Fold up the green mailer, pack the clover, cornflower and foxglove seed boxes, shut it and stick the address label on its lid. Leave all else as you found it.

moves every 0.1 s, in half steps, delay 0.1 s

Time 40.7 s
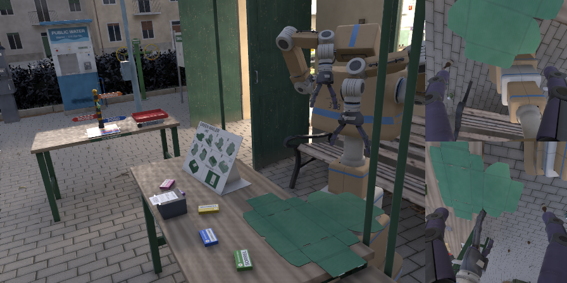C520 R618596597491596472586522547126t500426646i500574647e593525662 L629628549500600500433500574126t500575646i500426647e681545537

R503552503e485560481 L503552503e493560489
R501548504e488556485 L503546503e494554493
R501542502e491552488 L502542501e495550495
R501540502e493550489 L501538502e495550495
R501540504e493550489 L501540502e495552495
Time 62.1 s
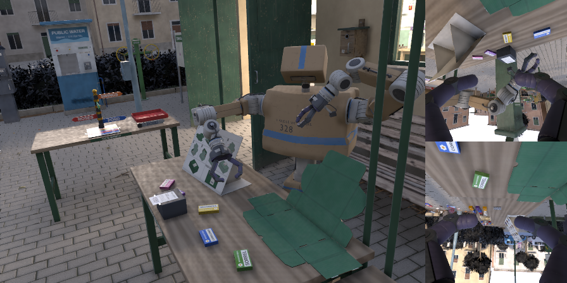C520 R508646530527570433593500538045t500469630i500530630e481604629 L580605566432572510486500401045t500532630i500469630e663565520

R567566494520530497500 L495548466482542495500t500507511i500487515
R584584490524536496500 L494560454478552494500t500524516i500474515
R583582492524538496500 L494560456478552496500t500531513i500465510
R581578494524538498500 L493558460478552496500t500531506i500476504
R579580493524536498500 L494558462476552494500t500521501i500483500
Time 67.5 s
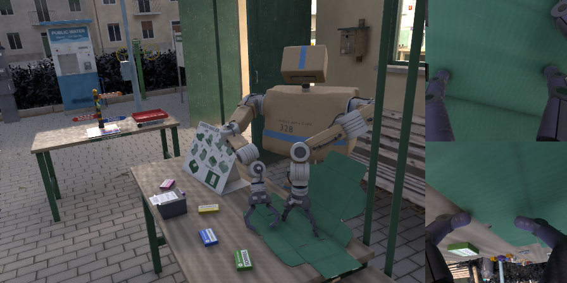C520 R536695516504587452599489489054t500460633i500530630e513622599 L571694516500600500436500577126t500575646i500425646e619597524

R528458513497492482500t500517493 Li500508503
R538458517500492484500t500519492 Lt500496502
R546462518500492484500t500521491e487490506
R537466515501494487500t500522491 Li500509503
R509472504t500523492 Lt500495501
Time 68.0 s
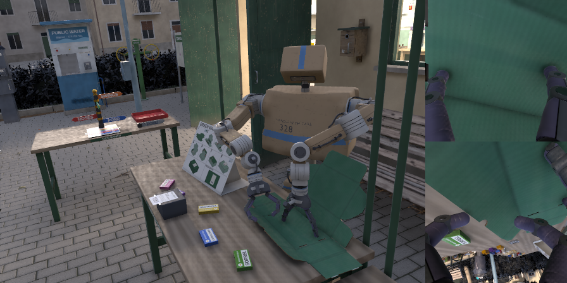C520 R540683518519584450597476496055t500458633i500530630e506619603 L571694516500600500436500577126t500575646i500425646e619597524

R483490492t500520494
R462508483t500503501 Li500510503
R456524483t500491504
R457534485t500489504
R466528489t500492502 Li500510504
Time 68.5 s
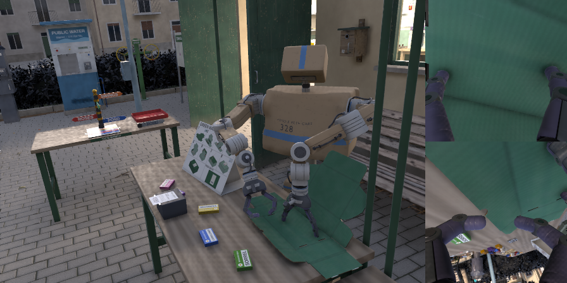C520 R535682516523584451596473498036t500477628i500530630e506617602 L571694516500600500436500577126t500576645i500425646e618597524

R484514496t500496501 Lt500494503
Lt500493503i500511504
Li500511504
R501498502 Lt500493503
hold
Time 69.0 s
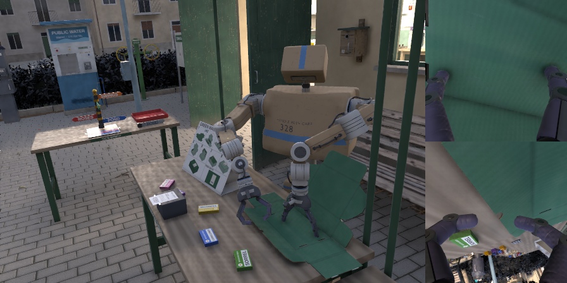C520 R531686515523584451596473498045t500469630i500530630e508618602 L571694516500600500436500577126t500576645i500425646e618597524

Li500512504
Lt500492503i500512505
R502500501
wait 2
Lt500492503i500513504
R500500500
R502514501
R505528503 Lt500491503
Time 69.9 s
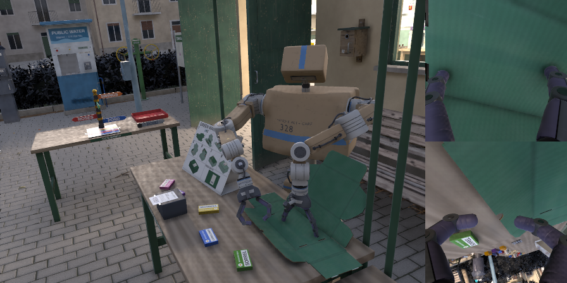C520 R531687515522584451596473498045t500469630i500530630e508618602 L571694516500600500436500577126t500575646i500425646e618597524

R505536503 Li500514505
R507534504
R525518510
R542498516 Lt500491504
R546470518 Li500515505
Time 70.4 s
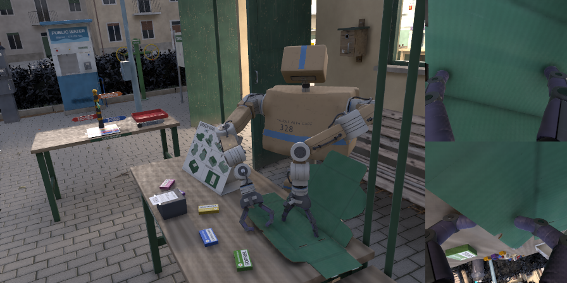C520 R533694516523584451596473498045t500469630i500530630e509623602 L571694516500600500436500577126t500575646i500425646e618597524

R544446517 Lt500490504
R546440517
R555446520499498498500 Li500515505
R561460525499488498500t500503499 Lt500490503
R561476527499476498500 Li500516505
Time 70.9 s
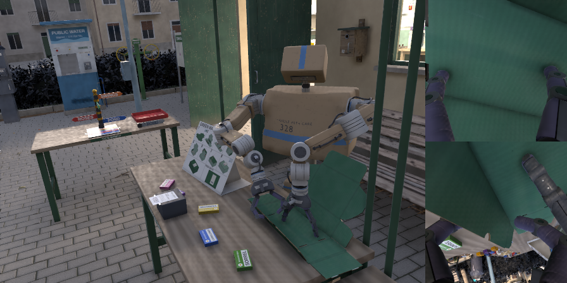C520 R547682521523584450596472499048t500465631i500530630e506621603 L571694516500600500436500577126t500575646i500425646e619597524

R551488528497462497500t500505498
R548498531497448497500t500506497
R543508528497450497500i500504502 Li500516505
R544514525497458497500t500506497i500505502
R539518521499476498500t500506498i500504502 Lt500489503i500517505
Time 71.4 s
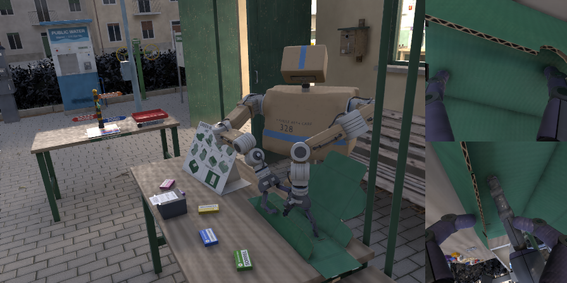C520 R557681528540582459591471531045t500467630i500528630e505620604 L571694516500600500436500577126t500575646i500425646e619597524

R533518516500490500500i500501500
R523514508t500504500i500499500 Lt500489504
hold
Rt500505501 Lt500488504
Rt500505502 Lt500488504i500518506
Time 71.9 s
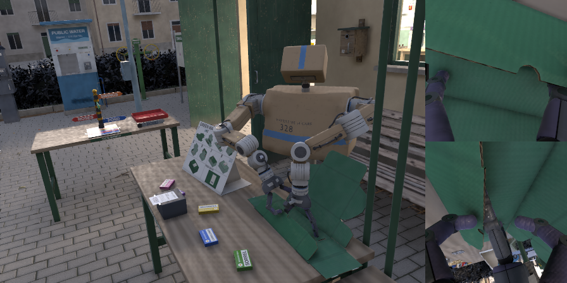C520 R563683530544581462587472540046t500468628i500531631e507622604 L571694516500600499436500577126t500575646i500425646e619597524

R509504504
R491490498t500506502
R471474491t500506502
R448462491 Lt500488504i500519506
R436458501
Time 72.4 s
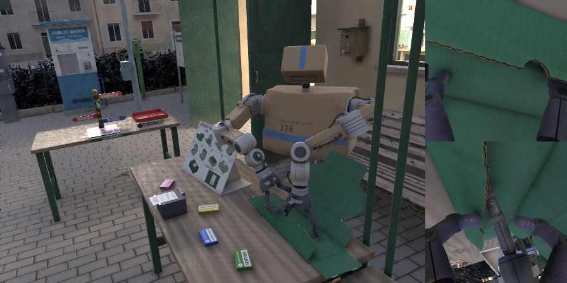C520 R560681530545581463587471541043t500471631i500531631e506620604 L571694516500600500436500577126t500575646i500425646e619597524

R430462511t500501500e464464518 Li500519506
R432464523501500502500t500499500e458470530 Li500520506
R442478555499504513500t500497499e448482543
R455494587501506525500t500496499e443496559
R460504604500506531500e448496560
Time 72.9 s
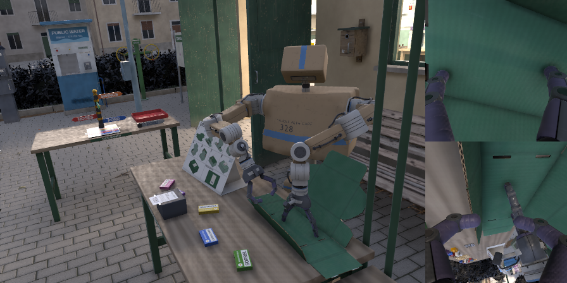C520 R542672537540584462589476539042t500472630i500531631e495613611 L571694516500600500436500577126t500575646i500425646e618597524

R462508604501506533500t500498500e456484553 Li500521506
R469528593500506529500e468488544
R476556581501506525500e478506535
R489586557502504514500
R498598532
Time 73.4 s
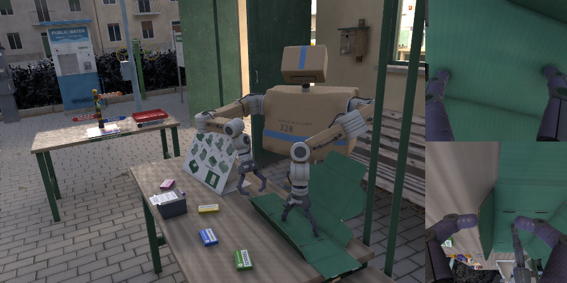C520 R533681561515590459594499534045t500469630i500530631e484612624 L571694516500600500436500577126t500575646i500425646e618597524

R502566514 Li500522506
R502524506
R502500499
hold
R503498495
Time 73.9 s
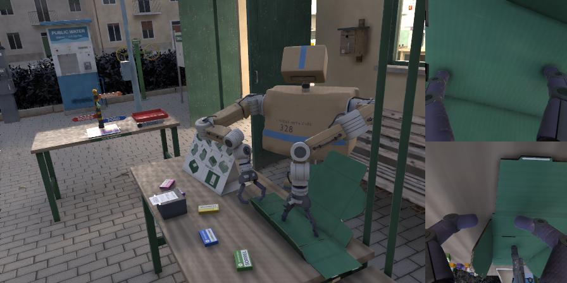C520 R533693564515590460594500534045t500469630i500530631e484621628 L571694516500600500436500577126t500575646i500425646e618597524

R513506472
R524510450 Li500522506
R542504457501498502500
R554494479
R565486495 Lt500487505i500523507
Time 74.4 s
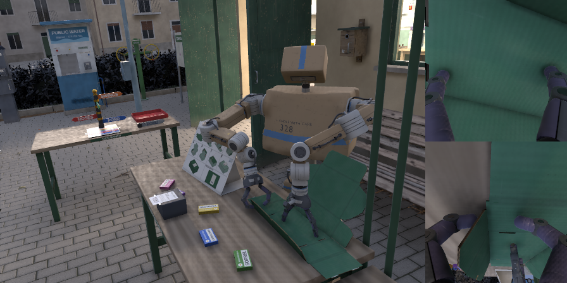C520 R539694556515591461594500535045t500469630i500530631e489622620 L571694516500600500436500577126t500575646i500425646e618597524

R572482497
R571482485
R566484468 Li500523506
R556488454 Lt500488504
R547492444
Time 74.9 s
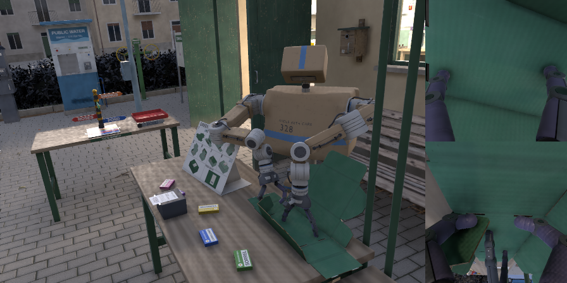C520 R556690551514591460594500535046t500468630i500530631e500621608 L571693516500600500436500577126t500575646i500426647e618597524

R528496434t500501499
R509500442
R485508492 Lt500488504
R467512555
R464508595e434510553
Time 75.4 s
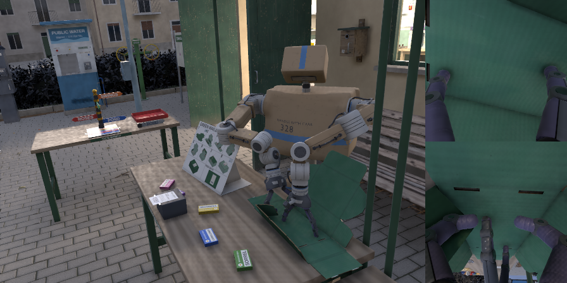C520 R559691542514591461594500534044t500470629i500530631e509620601 L571693516500600499436501577126t500575646i500426647e618597524

R476500608e439504552
R503494611t500500501e462486529 Li500522505
R532494611e489470499
R560502585e531466462
R578514551e564472439
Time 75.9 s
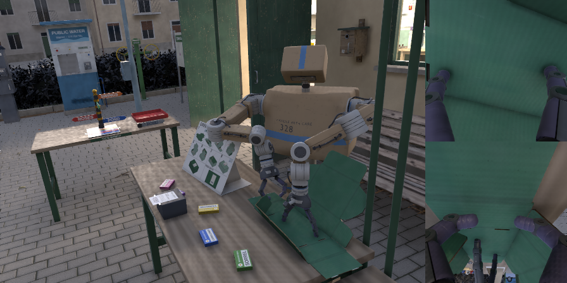C520 R558691569514590459594501534044t500469630i500530631e497618610 L571693516500600500436500577126t500575646i500426646e619597524

R566520501e563490450 Lt500489504i500522506
R537518461e539504475
R495502452e496498501
R464484458e472490518
R449474458e459488526 Lt500489503i500521506
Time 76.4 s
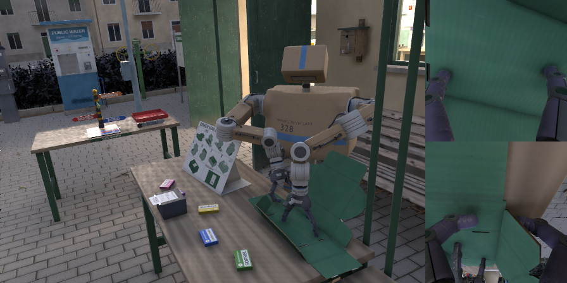C520 R567694566514591461594500534045t500469630i500531631e508616601 L571693516500600499436500577126t500576646i500427646e618597524

R450474452e468486521
R463478442i500499499
R477480432
R495486429i500498499 Lt500489504
R510492431
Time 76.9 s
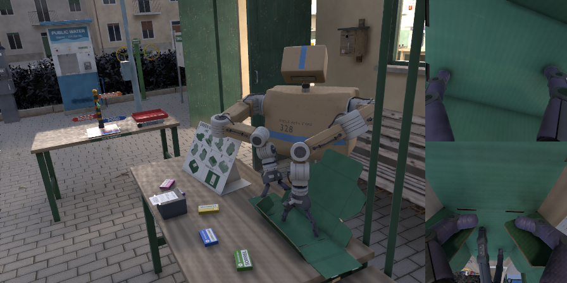C520 R558689551514591461594500535045t500469630i500531631e503612604 L571694516500600499436500577126t500575646i500426646e618597524

R525502441t500499500
R530510467i500499500
R507516519 Lt500488504
R475516569
R455508595
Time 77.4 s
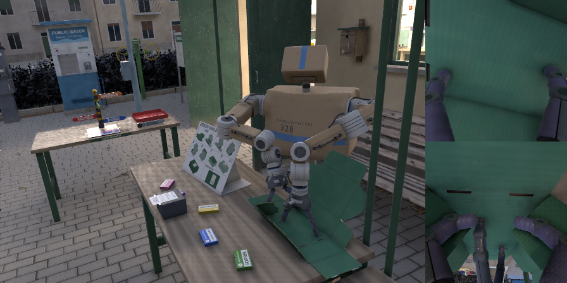C520 R561691545514591461594500535044t500469630i500530630e509613600 L571693516500600499436501577126t500576646i500426647e618597524

R453500596
R471498562
Ri500501501 Li500521507
hold
R500498500i500501500
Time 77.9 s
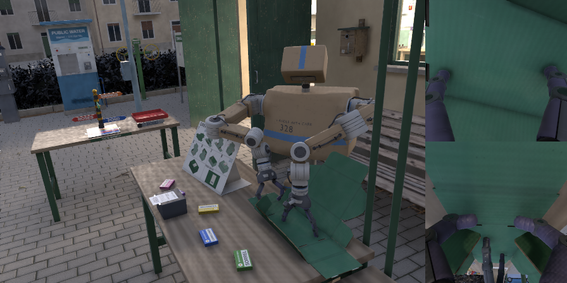C520 R553692560514591460594500535045t500469630i500530631e496615610 L571693516500600499436500577126t500575646i500426647e618597524

Li500521506
Lt500488505
Rt500491505i500509506
Rt500468509i500533511
Rt500448503i500557504 Lt500488504
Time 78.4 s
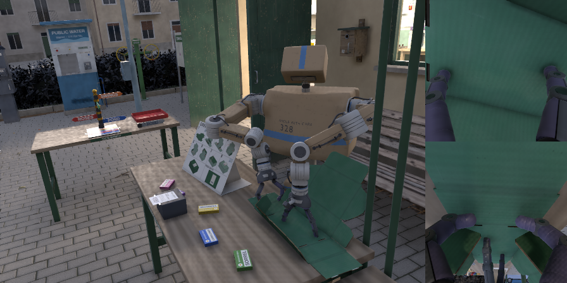C520 R553692560514591460594500535055t500464633i500535634e496615610 L571693516500600499436501577126t500575646i500426647e618597524

Rt500443492i500559493 Li500520505
Ri500539489 Lt500489504
Rt500481491i500520489
Rt500493495
Lt500489503i500520505
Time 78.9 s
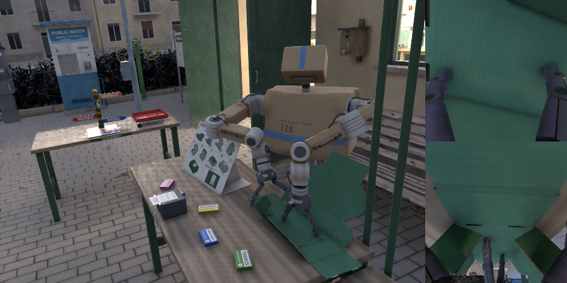C520 R553692560514591460594500535126t500401628i500600630e496614610 L571693516500600500436500577126t500575646i500426647e618597524

R503500497498500499500i500502499
R512510476484500494500e490524515 Lt500490503
R518518454470500489500e488544526
R519516447475502492500e498542515
R516508452486502495500
